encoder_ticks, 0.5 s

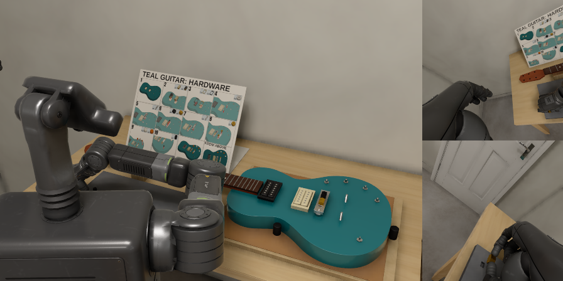R joints 78 5 -79 82 63 -54 11, 490 175 20, 4 9 -99, 41 90 10, 3, tips 18 34 106, 18 58 108, 7 45 63, -10 42 56, -22 42 51. L joints 137 51 -67 95 95 -116 46, 389 270 460, 1 -1 -100, -100 0 -1, 96, tips 15 12 123, 21 -106 124, 4 -106 125, -13 -107 122, -28 -104 102. Torso joints 229. Base. Camera -529 -263 817, 86 2 -51, 1 -100 -2
2937,2104,1147,2986,2767,1433,2178,3,18,34,106,18,58,108,7,45,63,-10,42,56,-22,42,51,3609,2624,1287,3124,3132,733,2571,96,15,12,123,21,-106,124,4,-106,125,-13,-107,122,-28,-104,102,229,0,0,2048

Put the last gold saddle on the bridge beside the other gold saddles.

3004,2151,1209,3063,2830,1346,2192,0,18,38,103,19,52,105,7,45,62,-11,43,56,-21,41,52,3609,2623,1287,3124,3132,733,2572,96,15,12,123,21,-106,124,4,-106,125,-13,-107,122,-28,-104,102,229,0,0,2048
